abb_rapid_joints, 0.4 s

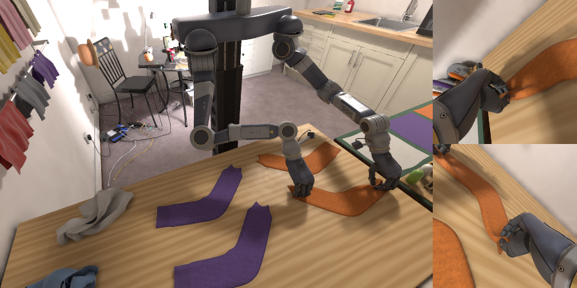R joints 20 49 -76 85 15 -77 60, 556 -36 795, 2 0 -100, 100 -2 2, 6, tips 16 42 121, 21 61 124, 4 65 124, -12 63 122, -28 65 109. L joints 33 55 -62 61 34 -56 20, 675 232 796, 3 0 -100, -100 3 -3, 4, tips 16 -43 120, 21 -60 123, 4 -64 124, -12 -63 122, -28 -65 109. Torso joints 530. Base. Camera 836 -507 1449, -67 31 -67, 44 90 -3
T_ROB_R: MoveAbsJ [19.9,49.2,-75.9,84.5,14.8,-76.6,60.0], vmax, fine, tool0;
T_ROB_R: g_MoveTo 6.1;
T_ROB_R: Set_thumb [16.3,41.6,120.7];
T_ROB_R: Set_index [20.7,60.8,123.7];
T_ROB_R: Set_middle [4.3,64.6,124.2];
T_ROB_R: Set_ring [-12.2,62.9,121.7];
T_ROB_R: Set_little [-27.8,65.0,109.2];
T_ROB_L: MoveAbsJ [32.8,55.2,-62.5,60.9,34.2,-56.1,20.0], vmax, fine, tool0;
T_ROB_L: g_MoveTo 3.9;
T_ROB_L: Set_thumb [16.4,-42.8,120.2];
T_ROB_L: Set_index [20.7,-59.7,123.1];
T_ROB_L: Set_middle [4.3,-63.7,124.1];
T_ROB_L: Set_ring [-12.2,-62.6,121.6];
T_ROB_L: Set_little [-27.8,-64.6,109.1];
Set_torso [530.0];
Set_base [0.0,0.0,0.0];

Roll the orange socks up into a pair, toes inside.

T_ROB_R: g_MoveTo 0.0;
T_ROB_R: Set_thumb [16.8,51.2,117.1];
T_ROB_R: Set_index [20.8,53.5,122.0];
T_ROB_R: Set_middle [4.3,58.6,123.1];
T_ROB_R: Set_ring [-12.2,59.5,121.7];
T_ROB_R: Set_little [-27.8,61.1,109.1];
T_ROB_L: g_MoveTo 0.0;
T_ROB_L: Set_thumb [17.0,-52.3,116.9];
T_ROB_L: Set_index [20.7,-52.3,122.1];
T_ROB_L: Set_middle [4.4,-58.2,123.1];
T_ROB_L: Set_ring [-12.2,-60.0,121.6];
T_ROB_L: Set_little [-27.9,-61.2,109.1];
Set_base [-0.2,-0.3,0.0];
